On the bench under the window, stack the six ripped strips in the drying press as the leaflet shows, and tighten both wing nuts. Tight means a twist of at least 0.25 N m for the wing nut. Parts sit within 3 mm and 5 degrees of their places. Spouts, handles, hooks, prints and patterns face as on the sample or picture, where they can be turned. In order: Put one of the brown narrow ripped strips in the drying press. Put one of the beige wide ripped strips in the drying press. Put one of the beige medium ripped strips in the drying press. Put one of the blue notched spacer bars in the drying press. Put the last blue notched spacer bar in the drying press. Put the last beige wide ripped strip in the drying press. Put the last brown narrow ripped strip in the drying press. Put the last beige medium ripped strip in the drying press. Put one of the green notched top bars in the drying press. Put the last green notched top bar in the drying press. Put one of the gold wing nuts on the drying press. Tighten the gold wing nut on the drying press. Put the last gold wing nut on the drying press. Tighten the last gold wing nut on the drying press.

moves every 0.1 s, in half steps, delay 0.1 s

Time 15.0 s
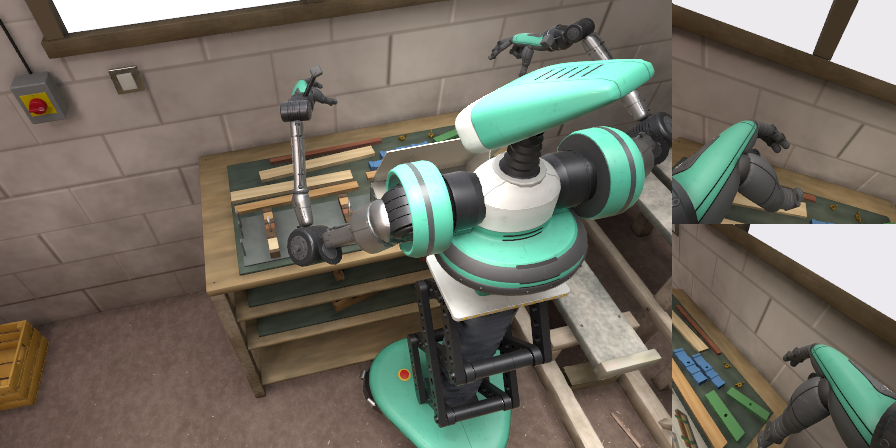C549 R616696567470595509443475578096t515488623i524605624m506606625r490540566l479539560e687697483 L480696539561558555561510421055t515489624i524421626m506418625r490460566l479461560e472728429

L497590548490512527500t500490500i500506500m500511500
L497590550490510527500t500496500i500504500m500505500
L497590550488510526500t500497500m500503500
L499590549489510529500t500501500
L499592549489510529500t500495499i500504499m500504499r500500499l500500499
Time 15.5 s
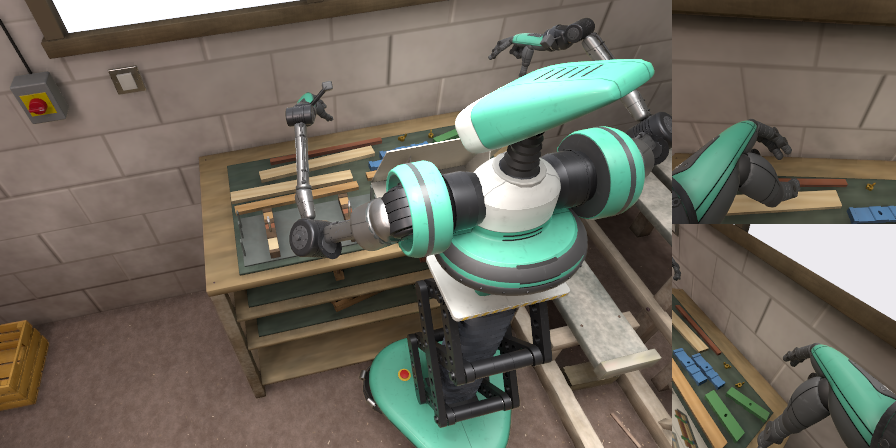C549 R616696567470595509443475578096t515488623i524605624m506606625r490540566l479539560e687697483 L478720552550576542549514414035t515479625i524429626m506429625r490460566l479461560e473727434

L500592550490510527500t500498500i500501500m501501500l500500499
L499590552490510527500t500495499i500502499m500502499
L500590550490510527500t500500501i500498500m500498500l500500501
L500590550489510529500m500499500
L500592550489510529500r500500501
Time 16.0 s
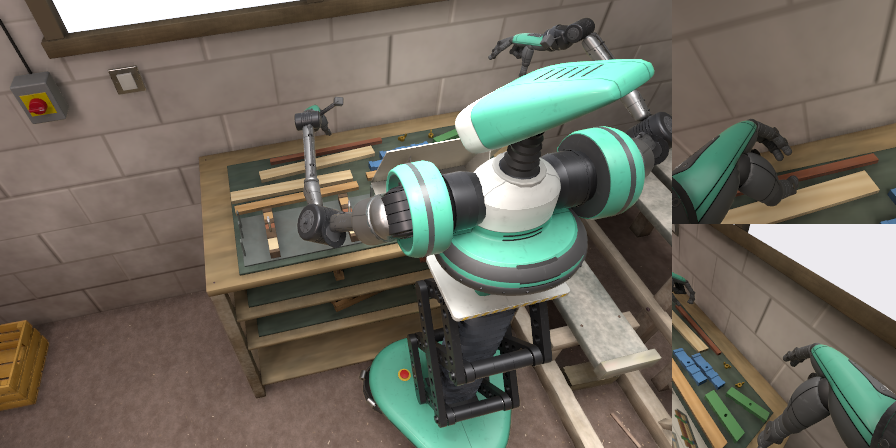C549 R616696567470595509443475578096t515488623i524605624m506606625r490540566l479539560e687697483 L478745564533590529537516408030t515476624i524431625m506431625r490460566l479461559e477726444

L500590550490510527500
L499582544491510526500t500500499
L499570539493508522500
L499550529495506516500
L501530518497504510500
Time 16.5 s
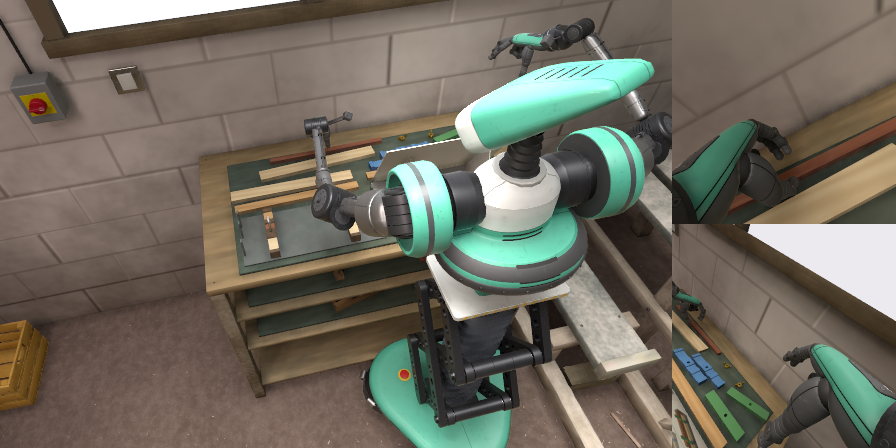C549 R616696567470595509443475578096t515488623i524605624m506606625r490540566l479539560e687697483 L477766575515597518525514404031t515476624i524430625m506430625r490460566l478461560e485723457

L501512508
hold
hold
hold
L498508503
L496516505
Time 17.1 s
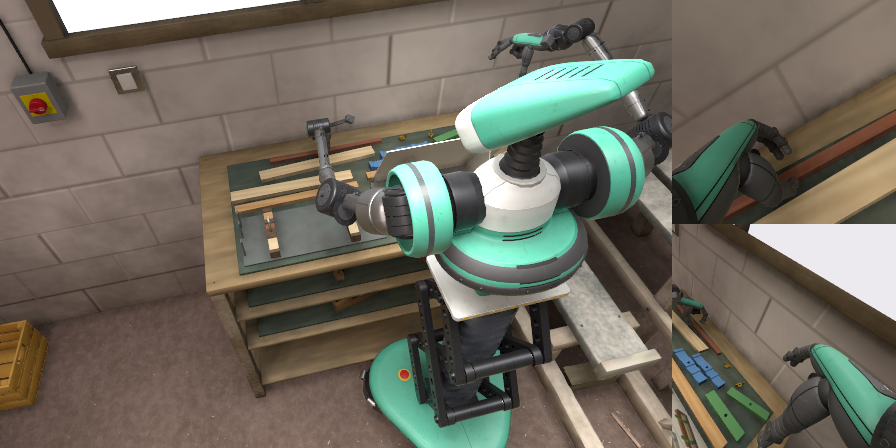C549 R616696567470595509443475578096t515488623i524605624m506606625r490540566l479539560e687697483 L477769576512598518523514404032t515477624i524430625m506430625r490460566l478461560e488721461

L497526508500498500500
L498528506
L499528504
L497526500
L500520500
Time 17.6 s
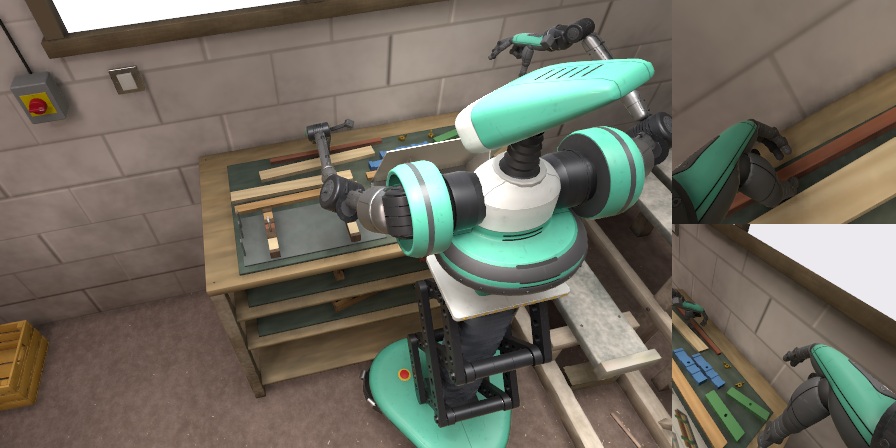C549 R616696567470595509443475578096t515488623i524605624m506606625r490540566l479539560e687697483 L476775578512598517524514404032t515477624i524430625m506430625r490460566l478461560e491720463

L500514500
hold
hold
L500508500
Lt500496500i500505500m500505500
Lt500490500i500510500m500511500
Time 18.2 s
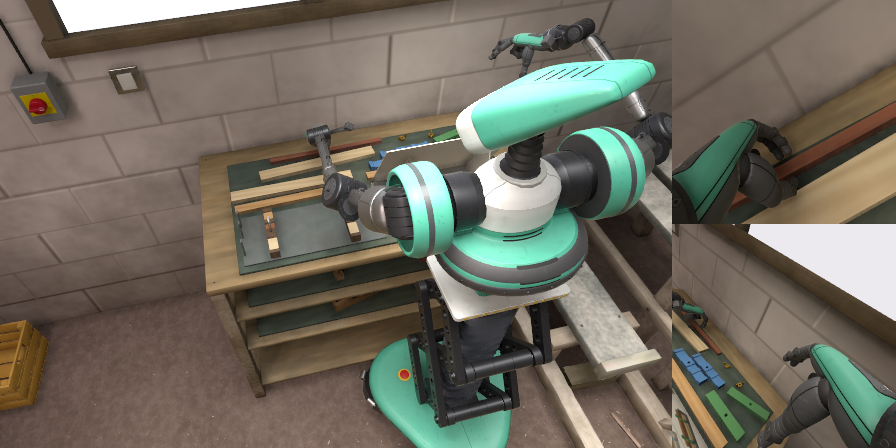C549 R616696567470595509443475578096t515488623i524605624m506606625r490540566l479539560e687697483 L476777578512598518524514404032t515477624i524430625m506430625r490460566l478461560e492720464

Li500511500
Lt500489500i500505500m500505500
Lt500495500i500503500m500502500
Lt501492498i499503499m500503499r500499499l500500499
Lt502483494i498507497m499508496r500500497l501500497
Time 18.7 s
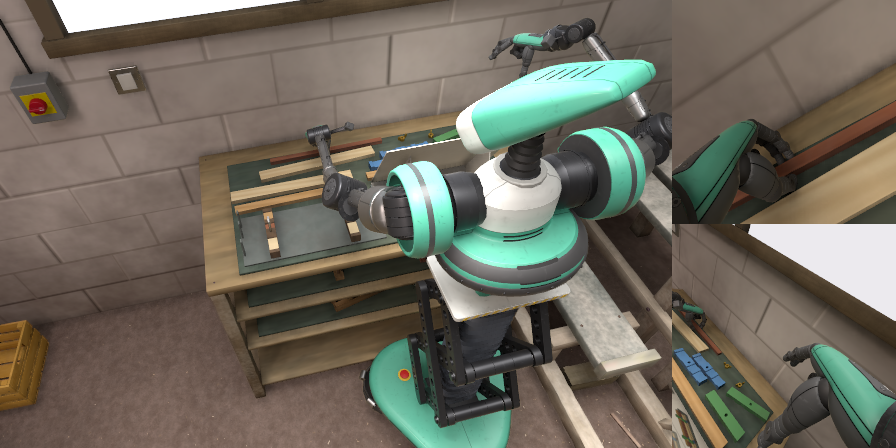C549 R616696566470595509443475578096t515488623i524605624m506606625r490540566l479539560e687697483 L476777577512598517524514404018t515472625i524439625m506439625r490460566l478461560e492720464

Lt503475491i498510496m499511495
Lr500500497
Li499511497m500511496r500500497l501500497
Lr500500497
Lt502477492r500500497
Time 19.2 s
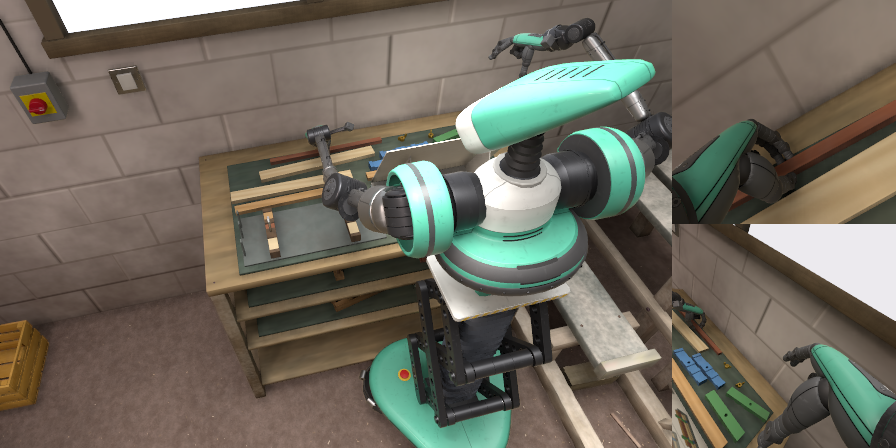C549 R616696567470595509443475578096t515488623i524605624m506606625r490540566l479539560e687697483 L476777578512598518524514404014t515470624i524441625m506441625r490460562l479461556e492720464

Lm499511495r500500497l500500498
hold
L500502500t502478493i498509497m499509496r500499497l500500498
L498496499t501479493l500499498
L498484499
L498470496t501483495i499507497m500507496r499499499
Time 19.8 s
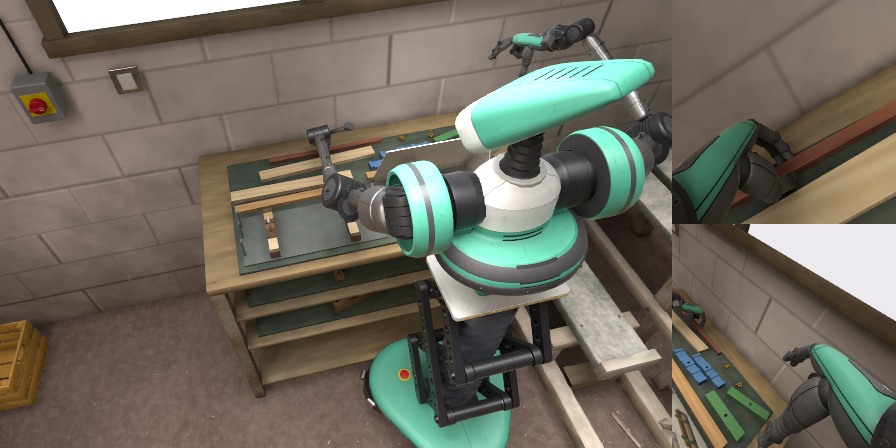C549 R616696567470595509443475578096t515488623i524605624m506606625r490540566l479539560e687697483 L476777578512598517524514404014t515470624i524441625m506441625r491459557l479460552e492720464

L494460481t501487496i499505498m500506497l500499499
L489460462r499499499
L481464439t501484495i499507498m499508497r500499499l500499499
L476468422t502480494i498509497m499510496r500498499
L469472407498502499500t502477492i498511496m499511495
